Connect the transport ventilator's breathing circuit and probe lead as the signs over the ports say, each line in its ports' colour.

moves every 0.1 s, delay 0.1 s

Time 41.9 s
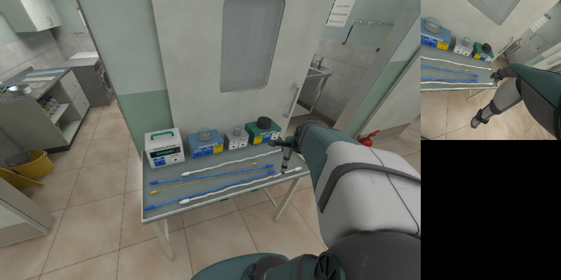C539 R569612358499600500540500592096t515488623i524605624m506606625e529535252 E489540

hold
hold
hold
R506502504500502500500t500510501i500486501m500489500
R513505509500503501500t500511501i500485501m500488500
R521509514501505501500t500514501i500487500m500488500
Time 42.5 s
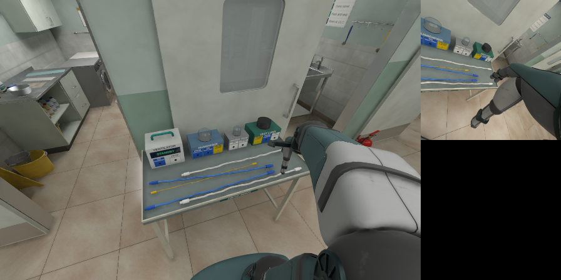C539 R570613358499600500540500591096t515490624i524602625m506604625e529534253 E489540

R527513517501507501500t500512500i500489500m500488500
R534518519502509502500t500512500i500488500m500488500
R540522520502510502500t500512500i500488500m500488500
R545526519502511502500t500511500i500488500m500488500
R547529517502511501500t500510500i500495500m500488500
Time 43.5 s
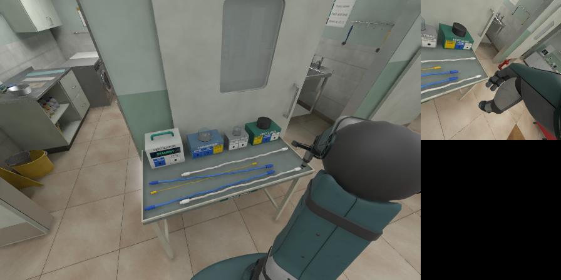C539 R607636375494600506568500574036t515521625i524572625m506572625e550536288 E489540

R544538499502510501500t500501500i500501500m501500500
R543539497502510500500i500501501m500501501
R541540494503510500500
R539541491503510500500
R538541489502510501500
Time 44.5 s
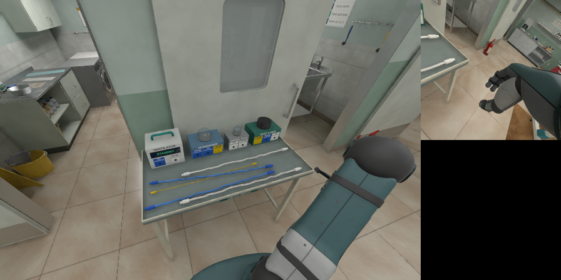C539 R646678369493599515589499546033t515523624i524571626m506571625e583560308 E489540

R524541479502509500500
R520535481502507500500
R515529483501506500500
R510520487501504500500
R507514491501503500500
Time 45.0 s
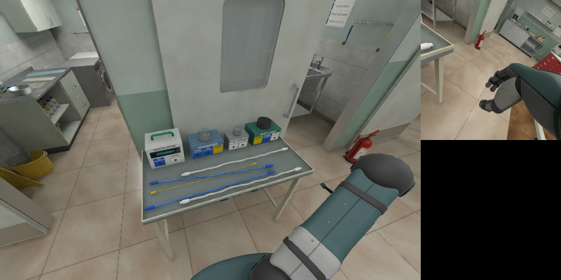C539 R657698360494598519594499534033t515523624i524571626m506571625e595573309 E489540

R503507495
hold
hold
hold
B503500500
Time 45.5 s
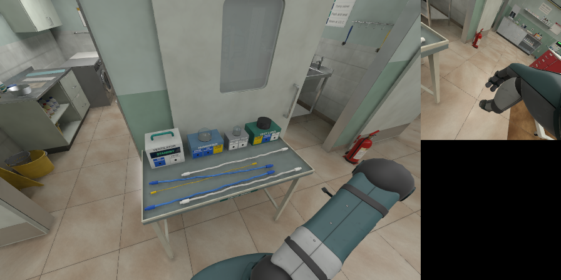C539 R659702357495598520595499531033t515523624i524571626m506571625e598576309 E489540

B513500500
B528500500
B542500500
B553500499
B560500499
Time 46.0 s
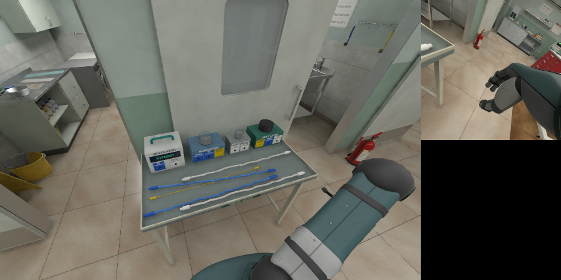C539 R659701357495598520595499531033t515523624i524571626m506571625e598576306 E489540

B563500499
B562500500
B558500500
B550500499
B538500499
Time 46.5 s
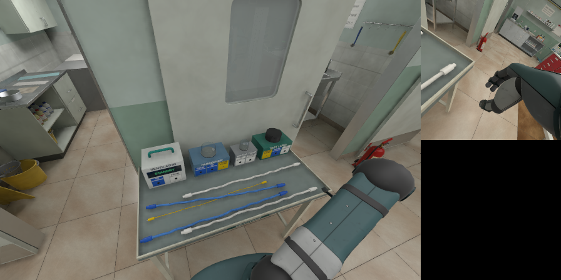C540 R659702357495598520595499531033t515523624i524571626m506571625e598576306 E489540

B524500500
hold
B501500507
B499500519
B500500533
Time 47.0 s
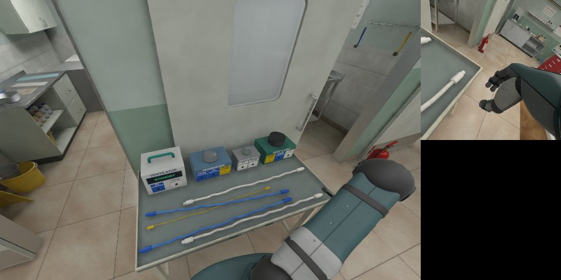C539 R659702357495598520595499531033t515523624i524571626m506571625e598576309 E489540

R499500502 B500500545
R499500501 B500500555
B500500565
B500500572
R499500501 B500500577
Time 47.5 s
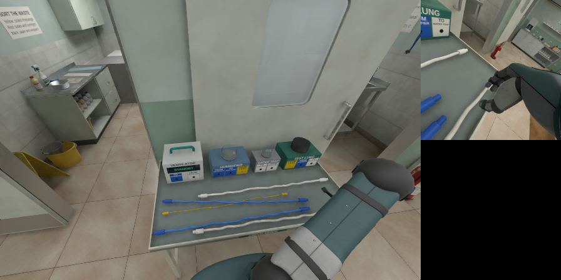C539 R659701358495598520595499531033t515523624i524571626m506571625e599576307 E489540

B500500580
B500500581
B500500580
B500500577
B500500571
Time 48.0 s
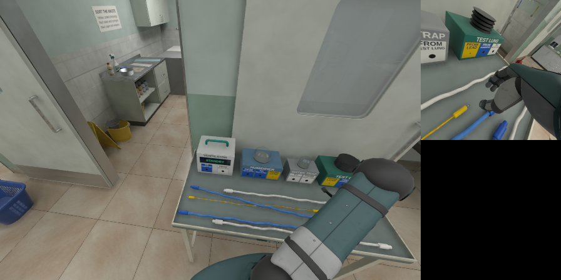C539 R659701358495598520595499531033t515523624i524571626m506571625e597576309 E489540

B500500563
B500500554
B500500543
R501500500 B500500531
B500500518
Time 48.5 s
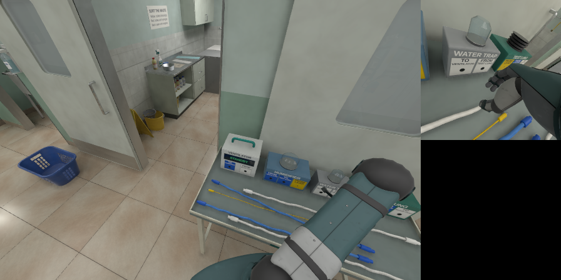C539 R659701357495598520595499531033t515523624i524571626m506571625e598576308 E489540

hold
R500500499 B500500502
B500500502
B500500504
B500500506
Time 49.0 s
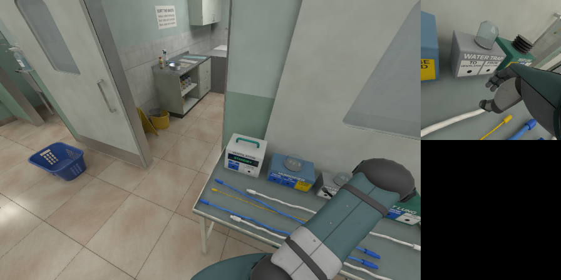C539 R659702357495598520595499531033t515523624i524571626m506571625e598576309 E489540

B500500509
B500500511
B500500512
B500500513
B500500514
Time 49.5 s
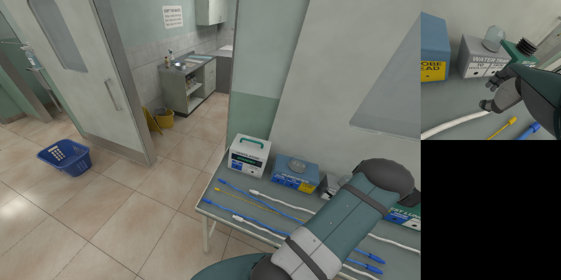C539 R659701357495598520595499531033t515523624i524571626m506571625e598576308 E489540

B500500515
B500500516
B500500517
B500500518
B500500518
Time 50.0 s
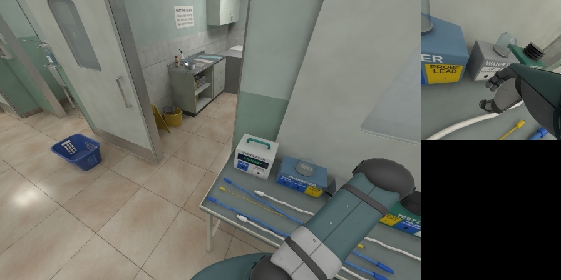C539 R659701357495598520595499531033t515523624i524571626m506571625e598576308 E489540

B500500518
B500500518
B500500518
B500500518
B500500518
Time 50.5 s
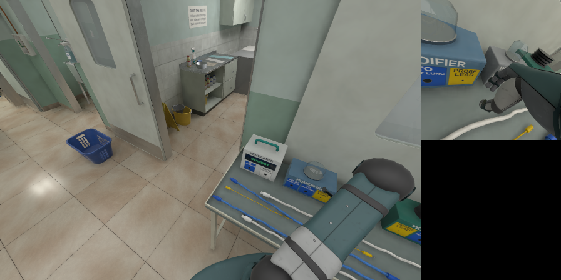C539 R659701357495598520595499531033t515523624i524571626m506571625e598576308 E489540

B500500518
B500500517
B500500516
B500500514
B500500513
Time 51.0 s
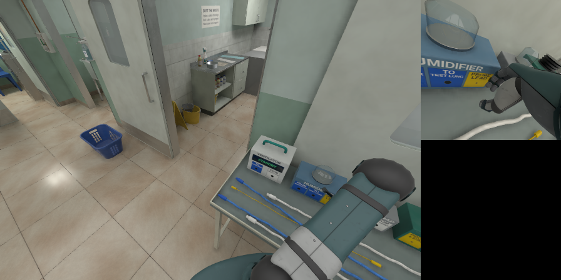C539 R659701357495598520595499531033t515523624i524571626m506571625e597576309 E489540

B500500512
B500500511
B500500509
B500500507
B500500506
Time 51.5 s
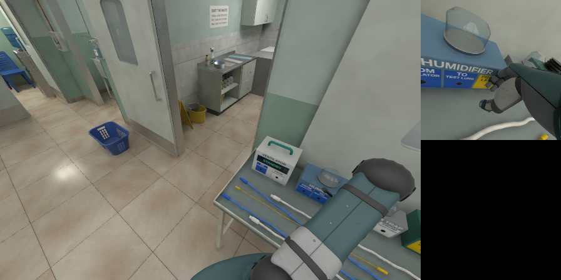C539 R659701357495598520595499531033t515523624i524571626m506571625e598576309 E489540

hold
B500500502
hold
B500500502
B500500503
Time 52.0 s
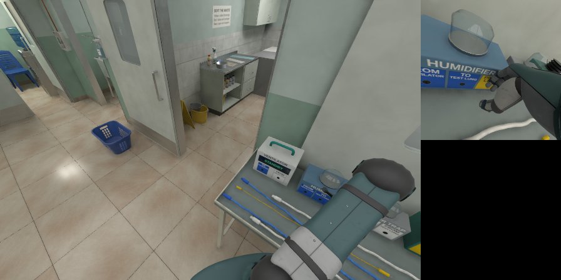C539 R659701357495598520595499531033t515523624i524571626m506571625e597576309 E489540

B500500505
B500500506
B500500508
B500500508
B500500509
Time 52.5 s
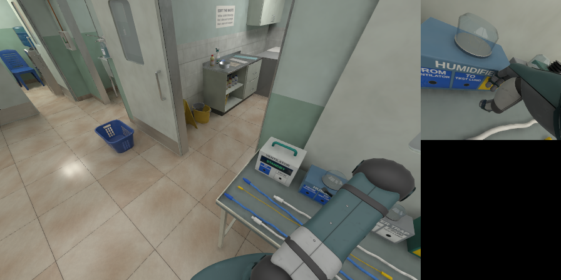C539 R659702357495598520595499531033t515523624i524571626m506571625e598576309 E489540

B500500508
B500500508
B500500507
B500500507
B500500505
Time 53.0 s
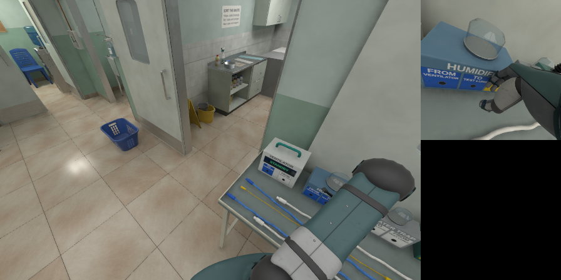C539 R659701357495598520595499531033t515523624i524571626m506571625e598576309 E489540

B500500503
hold
hold
hold
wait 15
R496501494501501500500
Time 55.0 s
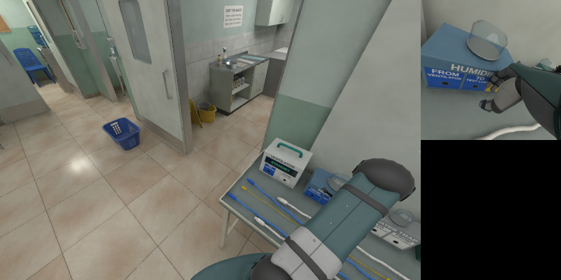C539 R659701357495598520595499531033t515523624i524571626m506571625e597576309 E489540

R492502488502503500500
R487503480503505500500
R484504475504506500500
R483505473504507500500
R484505475503507501500
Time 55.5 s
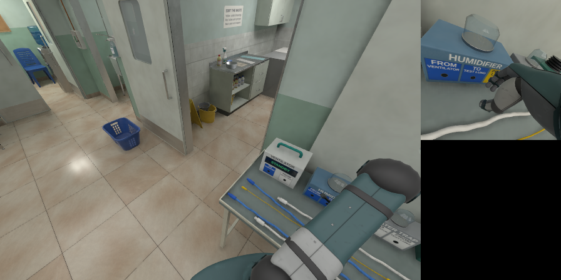C539 R655703350496597524597497525033t515523624i524571626m506571625e597574306 E489540

R488503480503505501500
R492502486502503500500
R496501493501502500500
hold
hold
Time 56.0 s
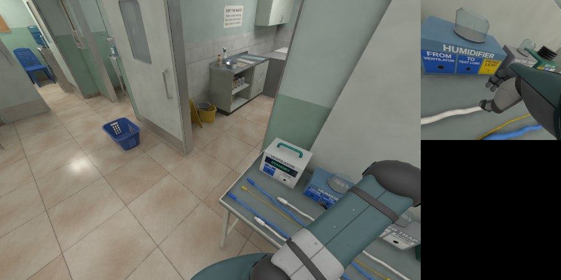C539 R649704341498596529599497517033t515523624i524571626m506571625e598572304 E489540

hold
B500500507
B500500518
R499500500 B500500533
R499500501 B500500545
R499500501 B500500557
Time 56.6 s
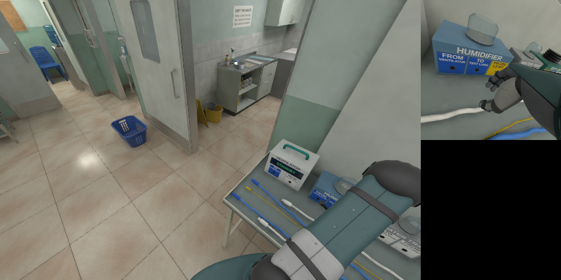C539 R649704341498596529599497517033t515523624i524571626m506571625e598572304 E489540

B500500565
B500500573
R499500500 B500500577
R499500500500499500500 B500500580
B500500579
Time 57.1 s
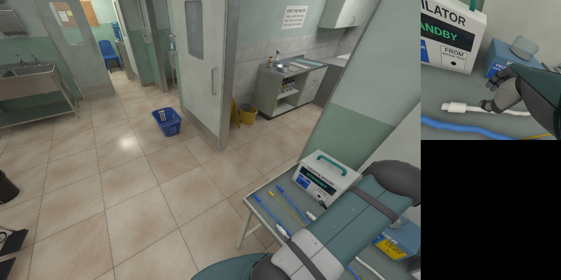C539 R649704342498596529598497517033t515523624i524571626m506571625e599572302 E489540

B500500577
R500500500500500500500 B500500571
B500500564
B500500555
R500500500 B500500544
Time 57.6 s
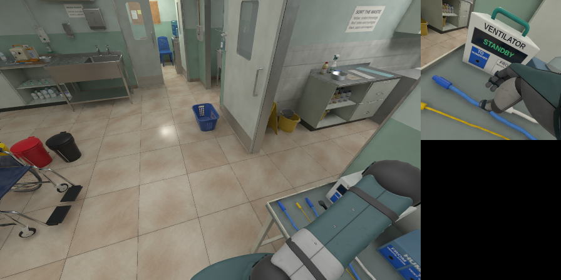C539 R649704342498596529598497517033t515523624i524571626m506571625e599572303 E489540

B500500531
R501500500 B500500518
B497500506
R501500499 B487500500
B473500499
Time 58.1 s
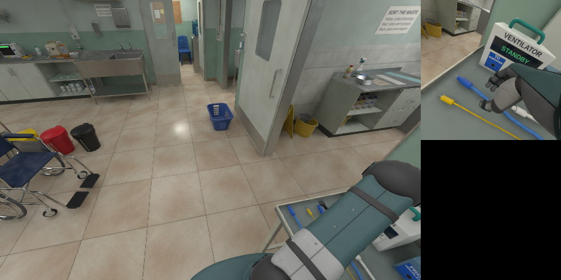C540 R649704341498596528598497517033t515523624i524571626m506571625e598572304 E489540

B458500499
B447500499
B440500499
B439500500
B442500500
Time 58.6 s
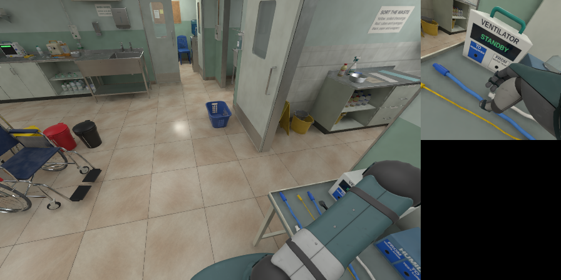C539 R649704341498596529598497517033t515523624i524571626m506571625e597572307 E489540

B450500500
B463500499
B477500500
hold
hold
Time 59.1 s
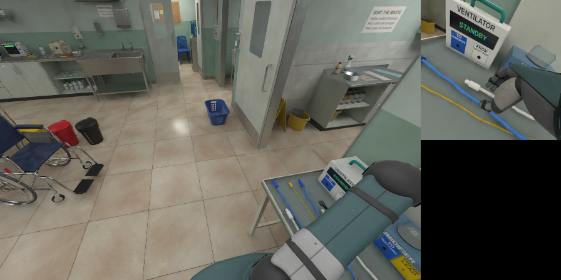C539 R649704342498596529598497517033t515523624i524571626m506571625e598572305 E489540

hold
hold
hold
E496501
E479504
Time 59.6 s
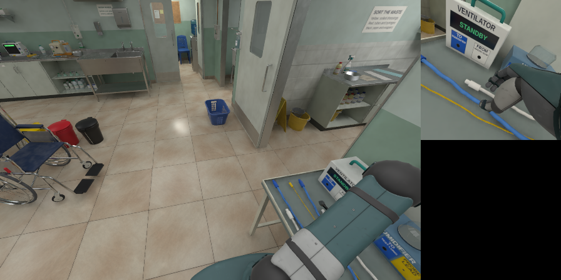C539 R649704342498596529598497517033t515523624i524571626m506571625e598572304 E489540

E451509
E418515
E386520
E361525
E345528
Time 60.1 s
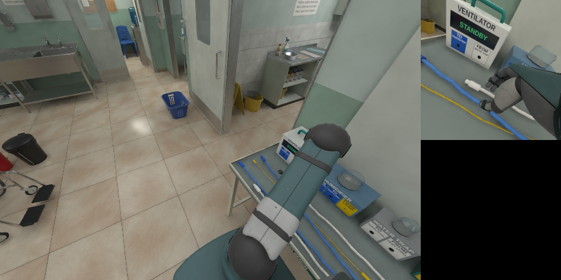C543 R603703387489596526587497550033t515523624i524571626m506571625e567571334 E470544

E339529
E343528
E358526
E382521
E414516
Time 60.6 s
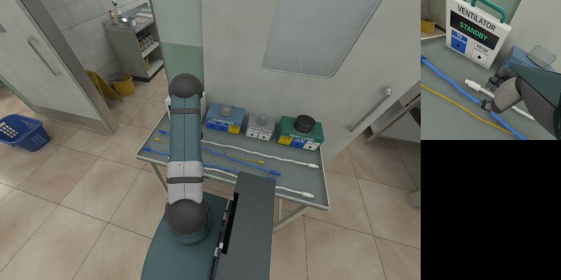C551 R460700416473596510525497597033t515523624i524571626m506571625e473569354 E424552

E449509
hold
hold
hold
hold
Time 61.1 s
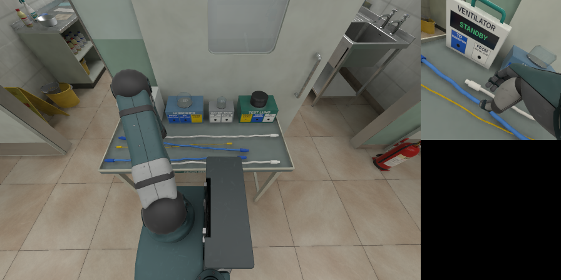C554 R418700403472596504502497600033t515523624i524571626m506571625e445568346 E410554

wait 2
R496501504
R491502510500499500500
R486503516
R484504520500498500500
R484504521
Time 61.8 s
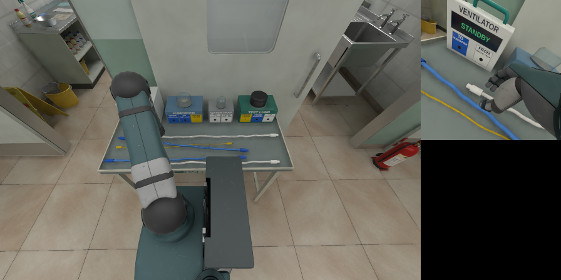C554 R414701408471596503500497600033t515523624i524571626m506571625e444570346 E410554

R485503519
R489502514501499500500
R493501509501499500500
R496501504
hold
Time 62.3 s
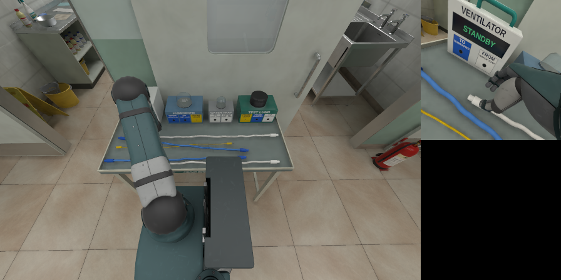C554 R408702415471596503498497600033t515523624i524571626m506571625e441575348 E410554

hold
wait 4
R501506500
R502513499
R502520499
R501522500
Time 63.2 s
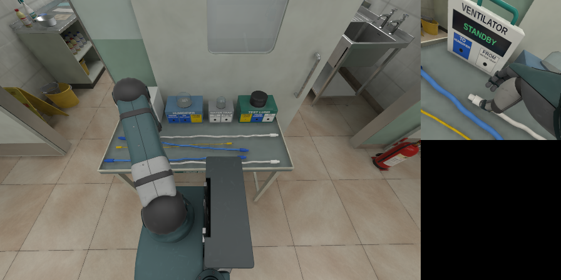C554 R408705415471596503498496600033t515523624i524571626m506571625e441577349 E410554

R501521500
R501518500
R501514500
R500509500
R499505500
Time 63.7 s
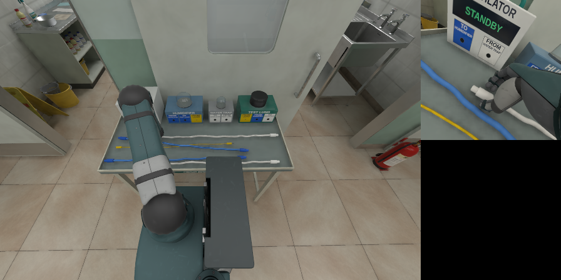C554 R408715415471596503498497600033t515523624i524571626m506571625e440585352 E410554

R499503499
R499503499
hold
Rt500501500m501501501
hold
Rt500505500i500494500m500496501
hold
Rt500505500i500493499m500496500
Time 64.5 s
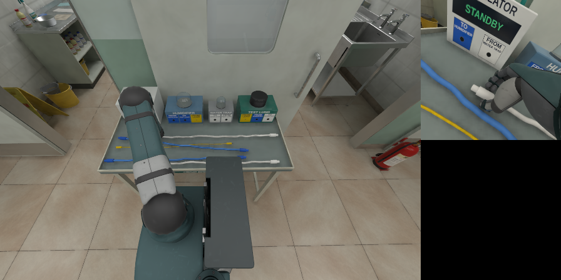C554 R408715416471596503498496600031t515524624i524570626m507570625e440586353 E410554

Rt500504500i500493500m500495500
R499503497t500504500i500494500m500495500
Rt500499500i500501500
Ri500501499m500495500
hold
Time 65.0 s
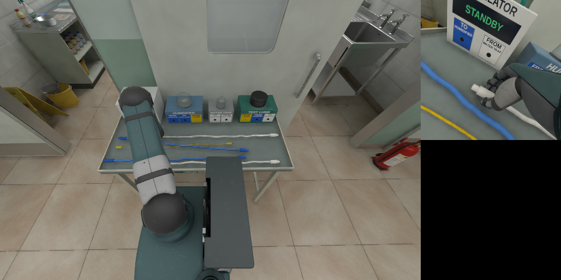C554 R408715416471596504498496600020t515528625i524562626m507564625e440586353 E410554

Rm500496500
Rt500507498i499497499m499498499
Rt501519495i499492498m499494498
Rt503529490i498487496m499489495
Rt503529489i498486495m499487494
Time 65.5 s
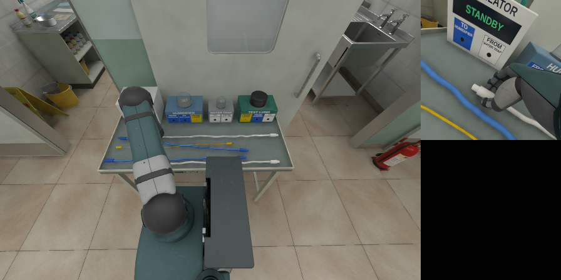C554 R408715416471596504498496600017t515529624i524562625m506562624e440586353 E410554

Rt503528489i498485495m499485494
hold
hold
hold
hold
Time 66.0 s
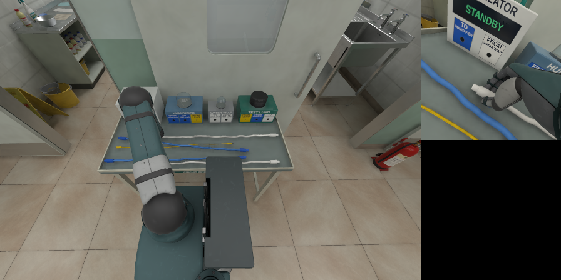C554 R408715416471596504498496600015t515531624i524561625m507561625e440586353 E410554

R499497498
R499491498
R499480499t503526490i497487495m499487494
R500471500499501501500t502520493i498490496m499490495
R499466500496505504500
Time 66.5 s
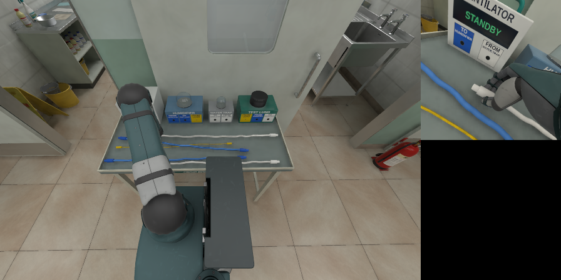C554 R408710415471596503498496600015t515531624i524561625m506561625e440583351 E410554

R497468501494510507500
R496476502492512508500i498490497m500490496
R496484503491514509500
R496489502491515509500
R496492502491515509500
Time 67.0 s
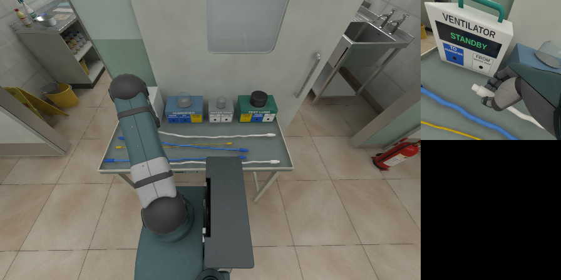C554 R406697416459591498518510598016t515531624i524562625m507562625e442572347 E410554

R497495502492515509500
R497497502492515508500
R497498502491515508500
R496498502491516508500
R496500501492516508500
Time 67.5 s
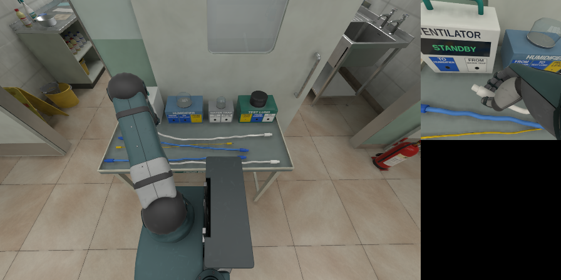C554 R404695416445583498540529587016t515531624i524562625m507562625e441571346 E410554

R496501501492516507500
R496501501492516507500
R496501502492516507500
R496502501492516507500
R496502501492517506500t504519494i498489496m499489495
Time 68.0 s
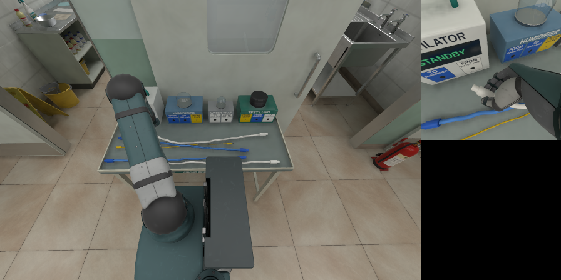C554 R401695417434575504557547567016t515531624i524561625m507562625e440572346 E410554

R496503501492517506500
R495503502492517506500
R495504503492517505500
R495505503492517505500
R495506504492517505500
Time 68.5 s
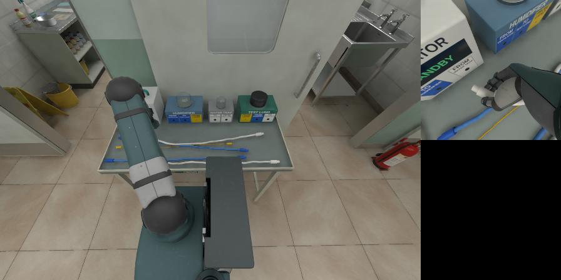C554 R398696419429569515568561540016t515530624i523561625m507561625e438574347 E410554

R495507504493517504500
R495509506493517504500
R495512508493516503500
R495516510495513503500
R497519511497510502500
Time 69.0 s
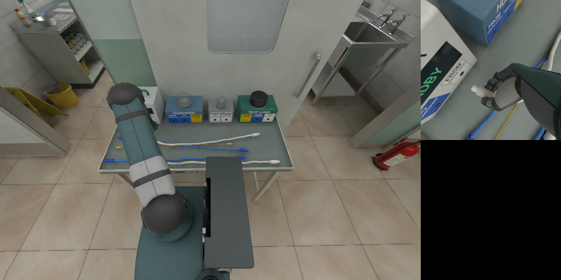C554 R395701422430567527571570511016t515530624i523561625m507561625e436580348 E410554

R499517510498506501500
R500513508
R500506505500501500500t504521493m499489495
Rt503520493m499490495
Rt504523492i498488496m499488495
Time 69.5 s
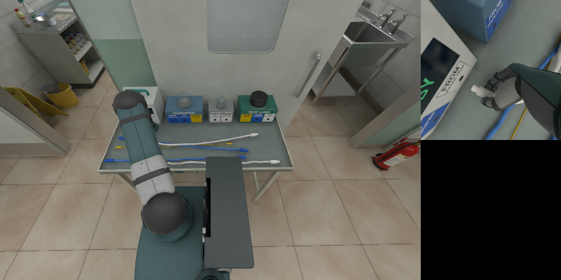C554 R395708427432566530570571504016t515530624i523561625m507561625e435589351 E410554

Rt504526490i498487495m499487494
R500500500t504529488i498485494m499486493
hold
Rt504528489
Rt505528489
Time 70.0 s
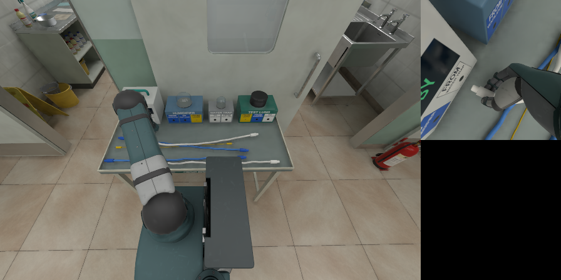C554 R395708427431566530570571504015t515531624i524561625m508561624e435589351 E410554

hold
hold
R500500503499502500500
R500501506499503500500
R500502509498504500500
R500502511498505500500t505525490i498487495m498487494
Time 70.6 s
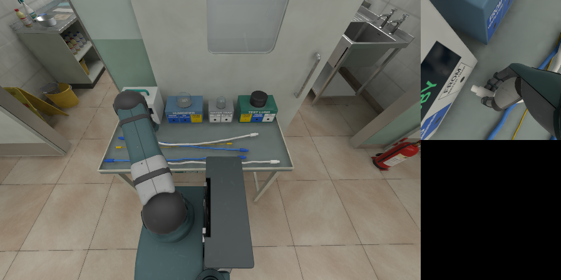C554 R395708428432566531570571502015t515531624i524561625m508561624e435590352 E410554

R500502512498505500500t504524491i498488495
R500502512498505500500t504520494i498490497m498490496
R500501510
R500500508500502500500
R500500506
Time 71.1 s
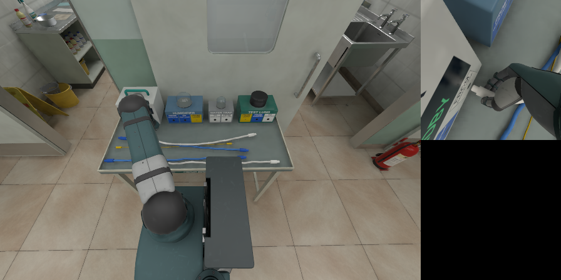C554 R395709434434567533570571495016t515530624i524561625m506561625e435595353 E410554

R500499506500501500500t504523492i498488495m500489495
R500500506t505526490i498486495m499487494
R500500506t505529488i497485494m499486493
R500499506
hold
